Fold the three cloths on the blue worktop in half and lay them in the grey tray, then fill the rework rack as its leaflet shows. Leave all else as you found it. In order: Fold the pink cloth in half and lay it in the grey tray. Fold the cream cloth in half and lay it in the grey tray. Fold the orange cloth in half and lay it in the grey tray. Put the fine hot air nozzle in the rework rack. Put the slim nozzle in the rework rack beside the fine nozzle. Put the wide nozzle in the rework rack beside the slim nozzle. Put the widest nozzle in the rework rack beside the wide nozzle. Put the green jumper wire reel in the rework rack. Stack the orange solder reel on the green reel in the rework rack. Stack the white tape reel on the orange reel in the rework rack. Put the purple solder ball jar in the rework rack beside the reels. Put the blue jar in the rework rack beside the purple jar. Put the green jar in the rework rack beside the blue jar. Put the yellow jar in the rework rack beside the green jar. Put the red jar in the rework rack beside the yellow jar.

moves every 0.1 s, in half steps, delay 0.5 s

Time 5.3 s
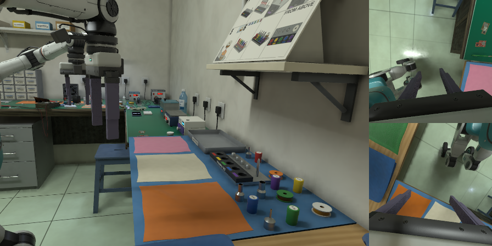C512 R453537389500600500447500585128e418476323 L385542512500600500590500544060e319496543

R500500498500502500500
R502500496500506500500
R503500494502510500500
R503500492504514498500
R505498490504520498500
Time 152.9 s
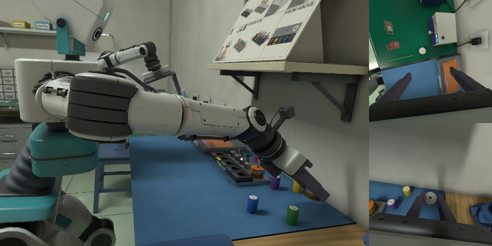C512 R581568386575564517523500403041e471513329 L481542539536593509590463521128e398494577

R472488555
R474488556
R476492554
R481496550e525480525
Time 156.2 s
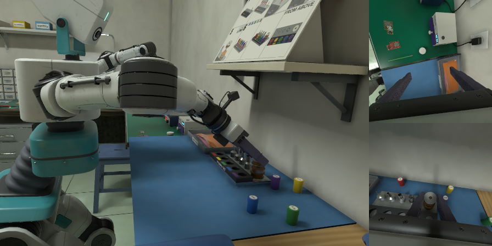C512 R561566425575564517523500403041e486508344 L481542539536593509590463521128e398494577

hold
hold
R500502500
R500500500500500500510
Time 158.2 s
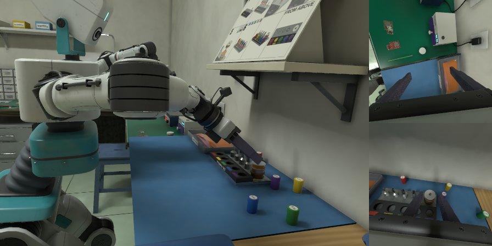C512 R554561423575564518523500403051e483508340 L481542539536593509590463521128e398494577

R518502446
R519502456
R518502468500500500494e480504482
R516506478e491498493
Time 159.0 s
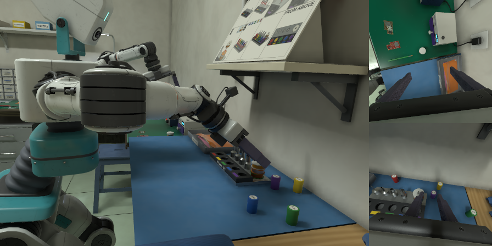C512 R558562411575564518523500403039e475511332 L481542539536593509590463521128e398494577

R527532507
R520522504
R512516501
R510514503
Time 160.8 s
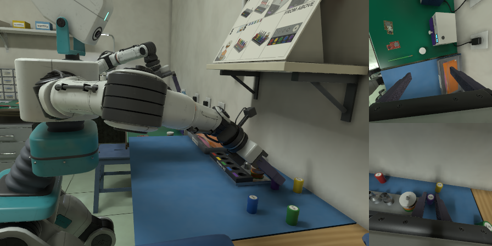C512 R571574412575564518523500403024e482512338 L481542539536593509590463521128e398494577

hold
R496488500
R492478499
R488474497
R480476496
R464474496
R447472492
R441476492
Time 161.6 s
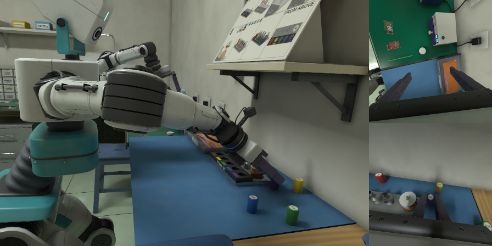C512 R570573412575564518523500403024e481512338 L482542539536593509590463521128e398494577

R442484496
R452492513e492492495
R465496528
R476500536
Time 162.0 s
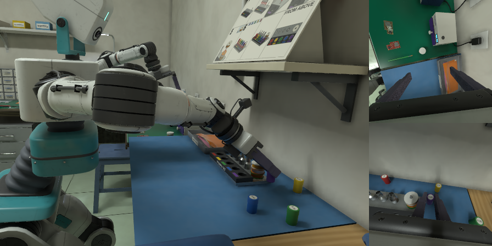C512 R564567411575564518523500403024e476512333 L481542539536593509590463521128e398494577

R482504536
R489504529
R494506517
R497510510
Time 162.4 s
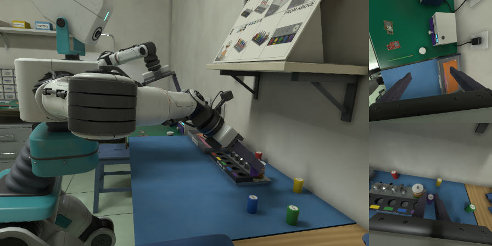C512 R552564412575564518524500403024e474511332 L481542539536593509590463521128e398494577

R497512506
R498510504
R500504502
hold
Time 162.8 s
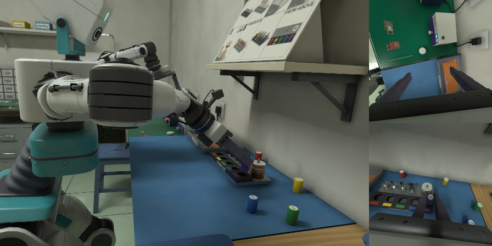C512 R549564419575564518523499403024e479510336 L481542539536593509590463521128e398494577

hold
R500504500
R500508500
R500510500
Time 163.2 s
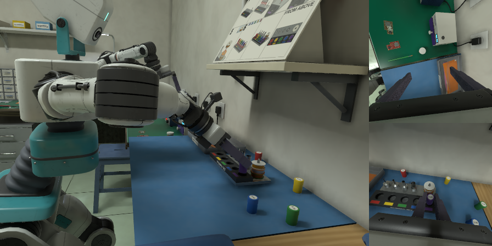C512 R548566420575564518523500403024e480510337 L481542539536593509590463521128e398494577

R500508500
R500508500
R500510500
hold
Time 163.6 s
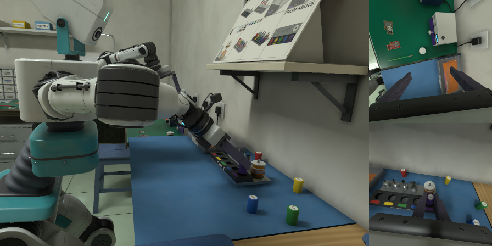C512 R549567420575564518523500403024e480510337 L481542539536593509590463521128e398494577

hold
hold
hold
R500504498
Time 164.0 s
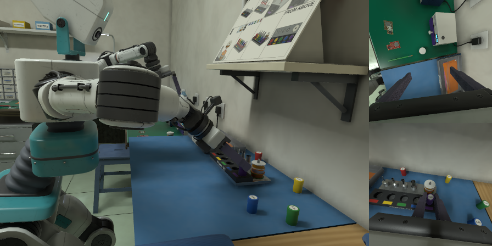C512 R549569420575564518523500403024e480511337 L481542539536593509590463521128e398494577

R500508500
R500510500
R502510500
R500510500
R500508500
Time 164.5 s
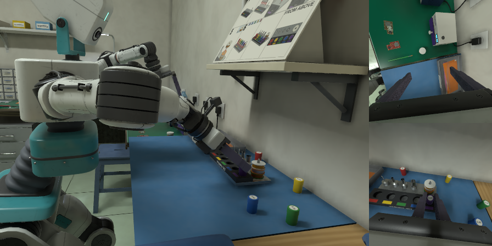C512 R549569420575564518524500403024e480511337 L481542539536593509590463521128e398494577

R500506500
hold
hold
R500500500500500500510
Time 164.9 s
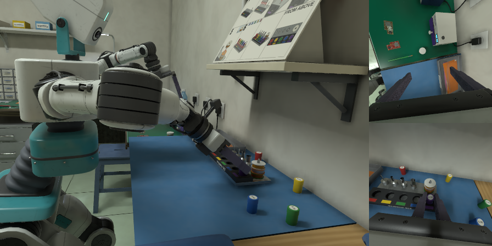C512 R549571420575564518523500403024e481511337 L481542539536593509590463521128e398494577

R500500500500500500508
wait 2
R500498500
R494490497
R484480496
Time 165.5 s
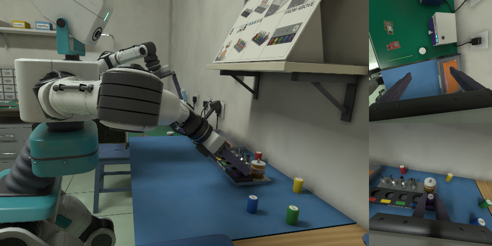C512 R549572420575564518523500403024e481512337 L481542539536593509590463521128e398494577

R473466493
R467458490
R479472494
R494490499
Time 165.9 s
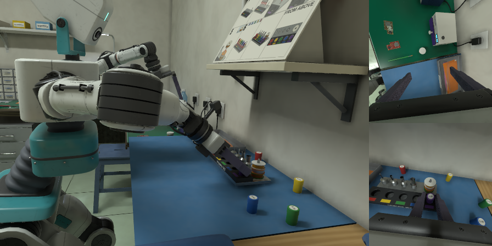C512 R548571420575564518523500403032e480512337 L481542539536593509590463521128e398494577

hold
hold
R491498457
R481496413
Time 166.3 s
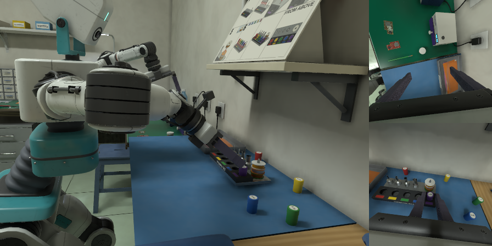C512 R542564419575564518523500403032e477511334 L481542539536593509590463521128e398494577

R478494401
R483496412
R490498421
R494498427500500502503e414544475
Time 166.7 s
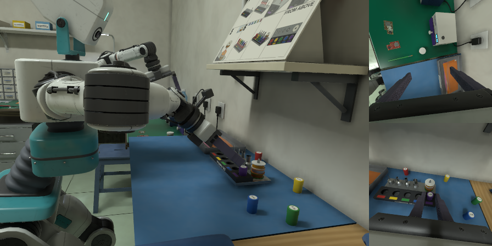C512 R542564415575564518523499403032e473513331 L482542539536593508590463521128e398494577

R495498435e427540484
R500500446500502500500e447528492
R509512457e466516496
R519522470
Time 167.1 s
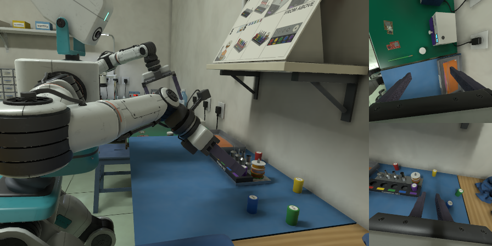C512 R538563396575564518524500403032e449523318 L481542539536593508590463521128e398494577

R524530480
R523532488
R519526496
R512520499
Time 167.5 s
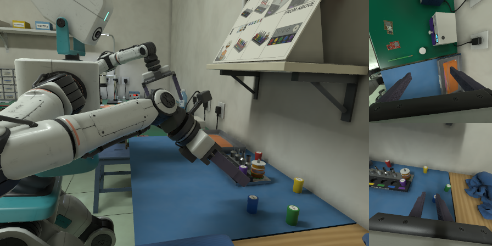C512 R538563383574564518523500403035e437530316 L481542539536593508590463521128e398494577

R510516501
R510514503
R510514503
R508512503
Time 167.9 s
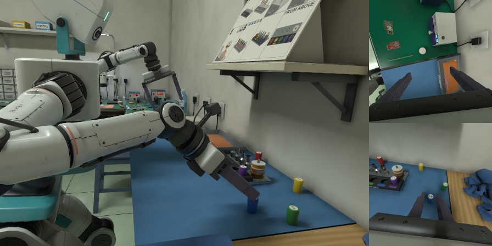C512 R543570380574564518523500403035e438529316 L481542539536593509590463521128e398494577

R506506501
R502502500
hold
hold
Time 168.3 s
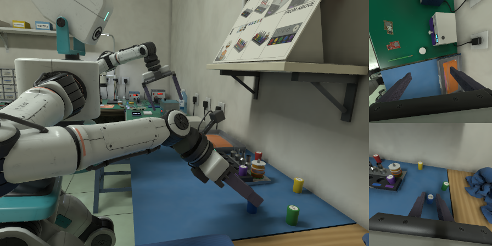C512 R545573381574564518523500403035e441528317 L481542539536593509590463521128e398494577

R500500500500500500494
hold
hold
hold
hold
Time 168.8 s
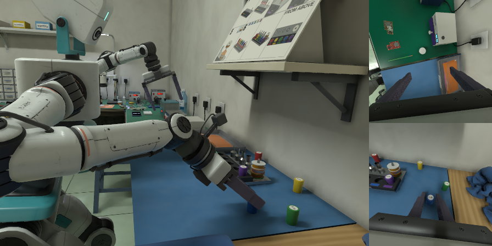C512 R546574381574564517523500403035e441527317 L481542539536593509590463521128e398494577

R500500500500500500494
hold
R500500500500500500494
hold
R500500500500500500494
hold
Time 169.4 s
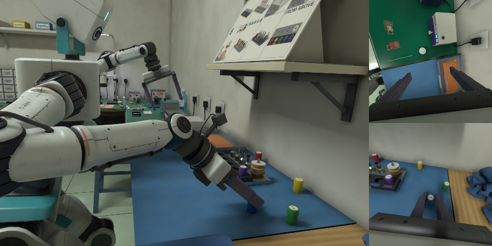C512 R546574381574564517523500403024e441527317 L481542539536593509590463521128e398494577

hold
R500486502
R499472506
R497466510
R499468514
R499468526
R498466542
R495468562
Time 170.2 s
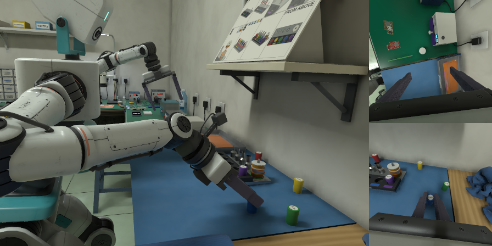C512 R546572381574564517523500403024e442527317 L481542539536593509590463521128e398494577

R496470574
R497476580
R497484580
R497492580
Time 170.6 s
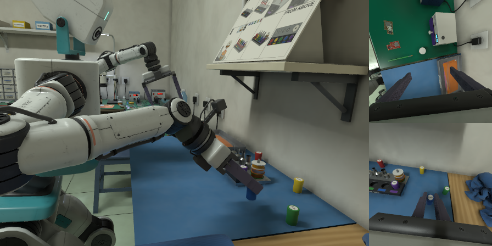C512 R545565386574564518523500403024e447525318 L481542539536593509590463521128e398494577

R498498578e573458550
R498500578e569454554
R500500576500498500500
R503500567
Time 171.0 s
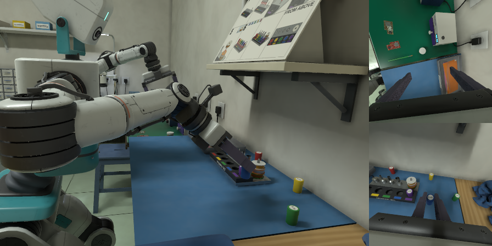C512 R544559402575564517523500403024e463516324 L481542539536593509590463521128e398494577

R504502555
R508518539
R509534525
R507532513
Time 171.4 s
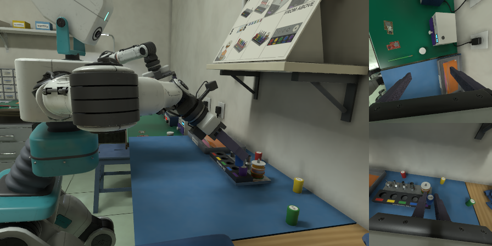C512 R544558419575564517523500403024e479507336 L481542539536593509590463521128e398494577

R502522504
R500514500
R500510498
hold
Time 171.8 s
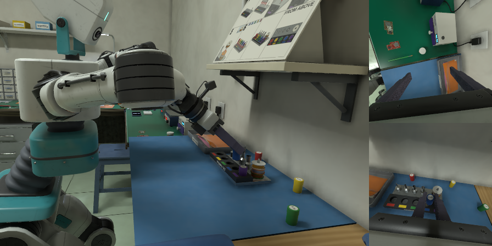C512 R546561430574565518523500403024e487505345 L481542539536593509590463521128e398494577

hold
hold
R500504500
R500508500
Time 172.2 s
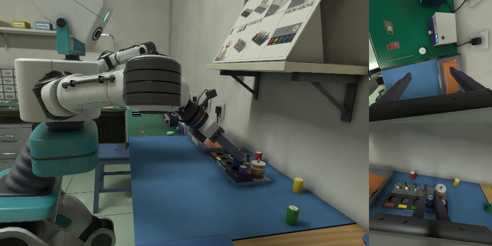C512 R546566431574564518524500403024e488507346 L481542539536593509590463521128e398494577

R500510500
R500510502e503496506
R500510502
R500506500
R500506498
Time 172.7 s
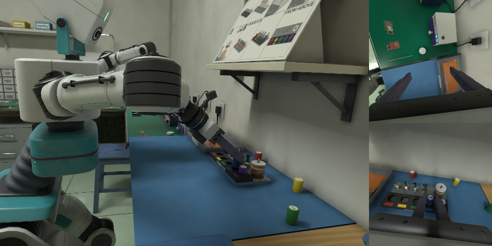C512 R546567431574564518524500403024e488507346 L481542539536593509590463521128e398494577

R500502500
hold
hold
R500502500
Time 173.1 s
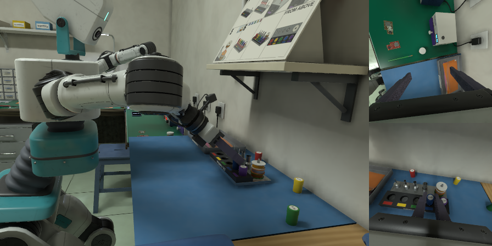C512 R546569431574564518524500403024e488507347 L481542539536593509590463521128e398494577

R500506500
R500508500
R500508500
R500506500
R500506500
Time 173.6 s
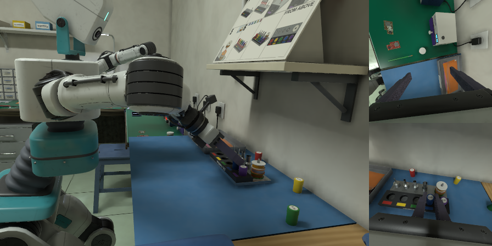C512 R546569431574564518524500403024e488507347 L481542539536593509590463521128e398494577

hold
hold
R500502500
R500500500500500500510
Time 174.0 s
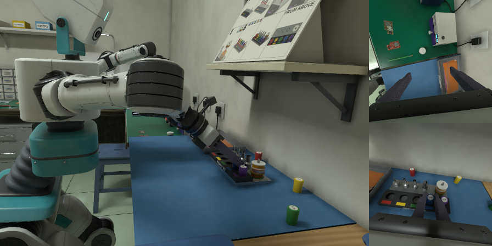C512 R546571431574564518524500403024e489508347 L481542539536593509590463521128e398494577

R500500500500500500507
hold
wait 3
R498498500
R492490497
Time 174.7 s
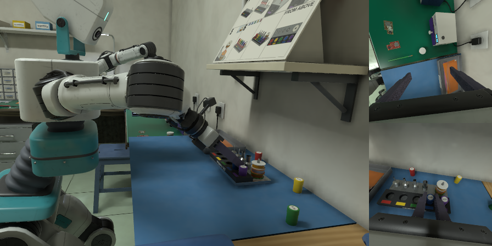C512 R546571431575564518524500403024e489508347 L481542539536593509590463521128e398494577

R486480497
R477464493
R469456493
R478468496
hold
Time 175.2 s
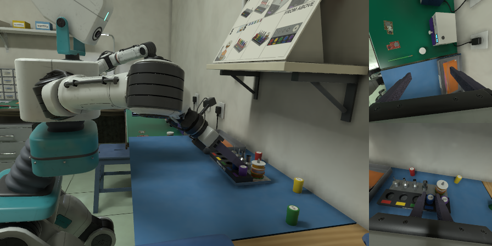C512 R546571431575564518524500403031e488508346 L481542539536593509590463521128e398494577

hold
hold
R511500453
R524500408
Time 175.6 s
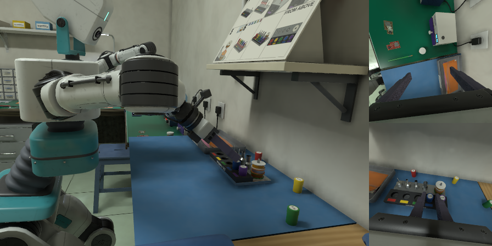C512 R540563430575564518524500403031e486506344 L481542539536593509590463521128e398494577

R525500394
R525500400
R526500406
R526500410
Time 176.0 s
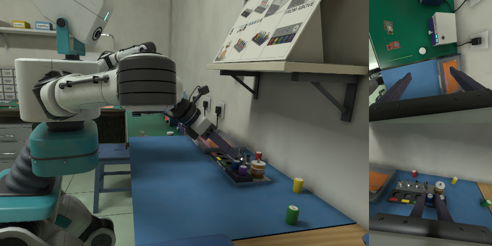C512 R540563429574564518524500403031e483507340 L481542539536593509590463521128e398494577

R523500416
R521500420e442532480
R520500426e455530487
R521500432500502500504e461524488
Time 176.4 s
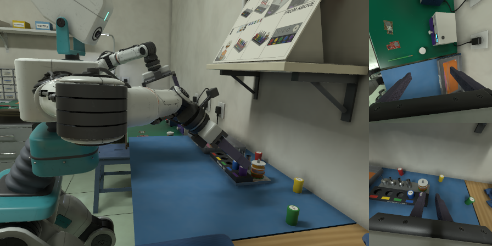C512 R546563406574564518524500403031e463517324 L481542539536593508590463521128e398494577

R519500438
R520500444
R523512454
R528522467
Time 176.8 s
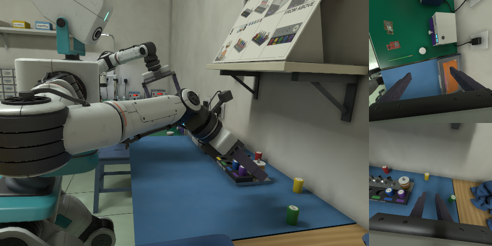C512 R551563388574564518524500403031e450524319 L481542539536593508590463521128e398494577

R531530477
R530530485
R523526492
R516520500
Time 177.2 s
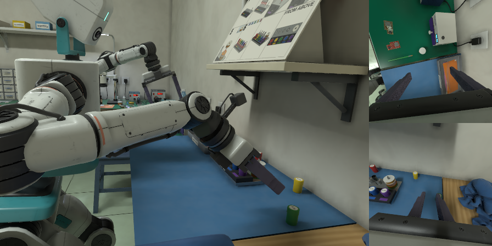C512 R555563375575564518523500403035e445526318 L481542539536593509590463521128e398494577

R512516503
R510516503
R510514503
R508512503
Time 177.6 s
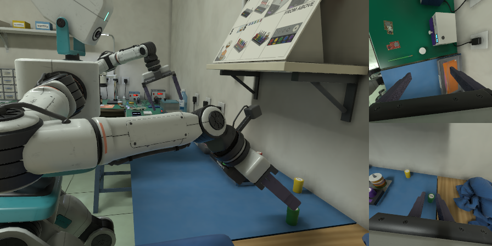C512 R562569370574564518523500403035e448524318 L481542539536593509590463521128e398494577

hold
hold
hold
hold
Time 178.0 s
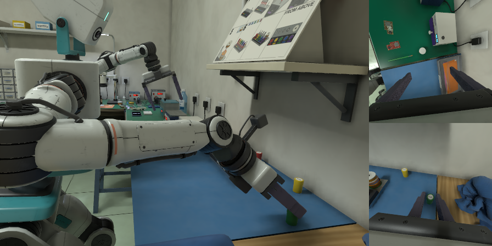C512 R564573371575564518523500403035e451523319 L481542539536593509590463521128e398494577

R500500500500500500494
hold
hold
hold
hold
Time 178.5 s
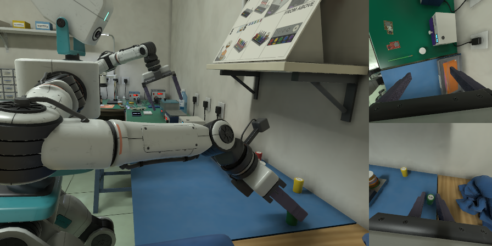C512 R565574371575564517523500403035e452523319 L481542539536593509590463521128e398494577

R500500500500500500494
hold
R500500500500500500494
hold
R500500500500500500494
hold
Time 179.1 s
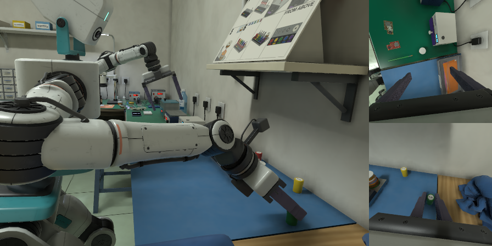C512 R565574371575564517523500403024e452523319 L481542539536593509590463521128e398494577

hold
R498486502
R495470506
R493466511
R492470517
R487472525
R482472536
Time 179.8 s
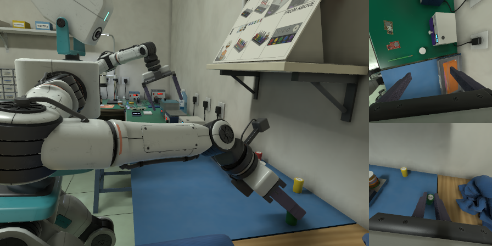C512 R565573371575564518523500403024e451523319 L481542539536593509590463521128e398494577

R474474552
R469474565
R464478575
R465482581
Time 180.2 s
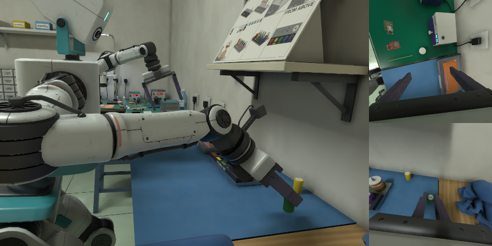C512 R563566375575564518523500403024e452523319 L481542539536593509590463521128e398494577

R469488583
R471492581
R475496584e558462536
R476498588e567454547
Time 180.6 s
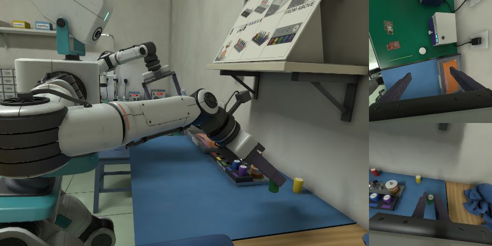C512 R556560388575564517523500403024e456520321 L481542539536593509590463521128e398494577

R476498594500498500500e570452558
R475502598
R476500594
R476500588
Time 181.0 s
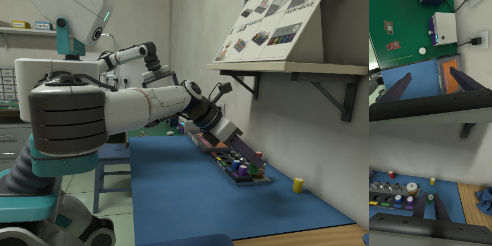C512 R550559407575564517523500403024e468514327 L481542539536593509590463521128e398494577

R482500573
R488504557e534480558
R498520538
R507532525
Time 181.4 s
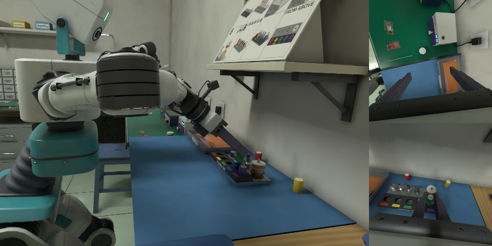C512 R545558428575564518523500403024e484504342 L481542539536593509590463521128e398494577

R509532513
R502522504
R500514500
R500510498
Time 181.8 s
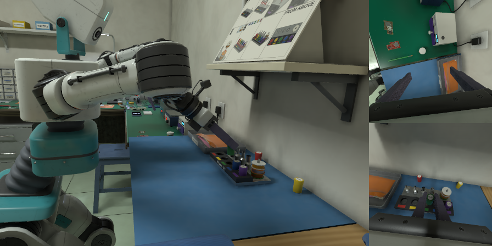C512 R542560441574564518523500403024e492501355 L481542539536593509590463521128e398494577

hold
hold
hold
R500504500
